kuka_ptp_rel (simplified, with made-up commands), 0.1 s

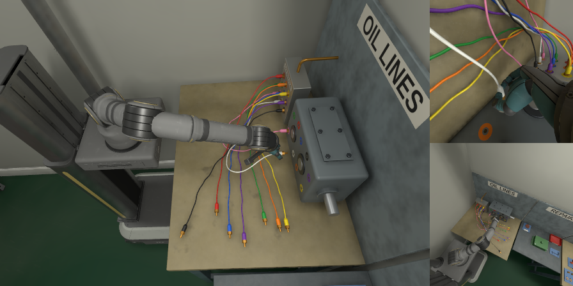R joints 48 59 48 81 -16 33 -121, 617 -87 41, 58 -26 -77, -2 94 -34, 3, tips 14 29 90, 15 50 91, 6 38 52. Torso joints 570. Base. Camera 431 -516 810, -5 54 -84, 100 -1 -7

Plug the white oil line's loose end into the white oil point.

GRIP(0.0)
